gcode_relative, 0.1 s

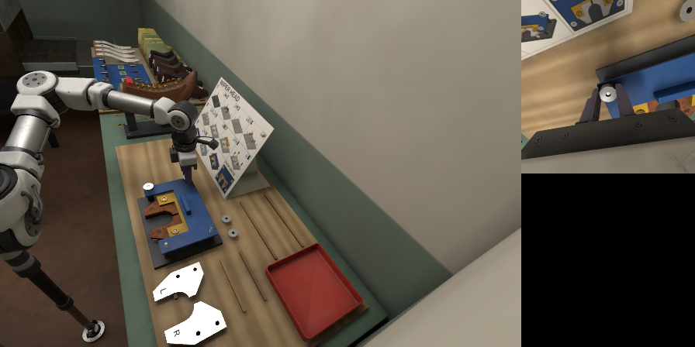R 625 169 88, 0 0 -100, -1 -100 0, 27. Base. Camera 533 -444 649, 39 65 -65, 91 -40 15

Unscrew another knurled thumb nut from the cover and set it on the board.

G91 G1 X0.0 Y0.0 Z0.0 A-0.1 B0.0 C12.7 S0.0
